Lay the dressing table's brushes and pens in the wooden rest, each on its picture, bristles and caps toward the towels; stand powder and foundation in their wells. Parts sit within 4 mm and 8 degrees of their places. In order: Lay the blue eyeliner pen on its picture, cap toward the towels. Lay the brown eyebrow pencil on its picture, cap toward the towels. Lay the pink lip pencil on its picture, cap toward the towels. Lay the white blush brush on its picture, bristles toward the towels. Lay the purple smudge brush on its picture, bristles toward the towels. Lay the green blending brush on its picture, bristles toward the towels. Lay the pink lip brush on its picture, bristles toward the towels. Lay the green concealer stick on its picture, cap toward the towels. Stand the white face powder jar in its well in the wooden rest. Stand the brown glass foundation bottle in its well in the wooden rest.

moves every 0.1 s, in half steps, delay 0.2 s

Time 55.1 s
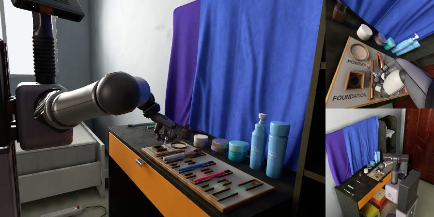C510 R503564437499600501600501492000t515531590i516547591m505537554r492535549e477513362

R546516418496602501500e506488515
R540522429498590501500e502474516
R529524446497568499500e500470517
R518522463497546499500e500472517
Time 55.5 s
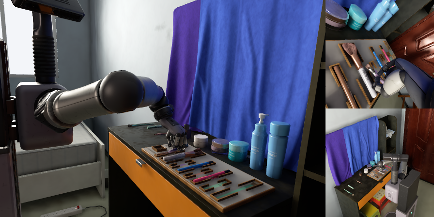C510 R513567420499600501569501428000t515531590i516547591m505537554r492535549e478512363

R510520481497524499500
R503514492500510500500
R499508498
hold
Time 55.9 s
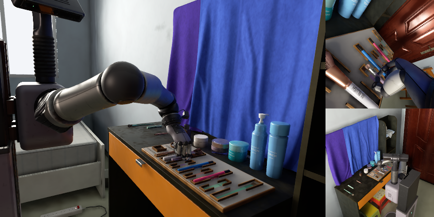C510 R517571413500600500547500412000t515531590i516547591m505537554r492535549e478508366

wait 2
R499504503
R499508503500498500500
R498512501
R498514501
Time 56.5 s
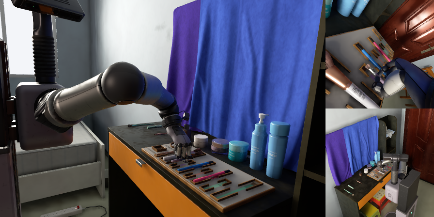C510 R516572413500600500547501412000t515531590i516547591m505537554r492535549e478508366

R498510501
hold
hold
hold
